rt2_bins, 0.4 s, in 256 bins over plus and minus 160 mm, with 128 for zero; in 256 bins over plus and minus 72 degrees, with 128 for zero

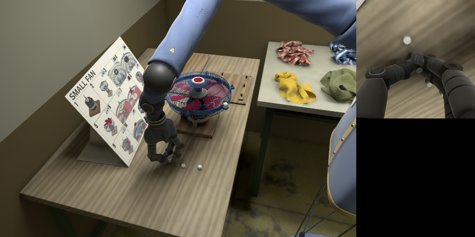R 687 137 17, -6 -9 -99, -55 -83 11, 0, tips 0 -7 175, 15 0 174, -15 19 178. Base. Camera 316 779 782, 34 -70 -62, -91 -41 -4

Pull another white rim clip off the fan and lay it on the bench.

0 128 128 124 128 128 128 255 128 116 138 128 137 134 128 137 134 128 128 128
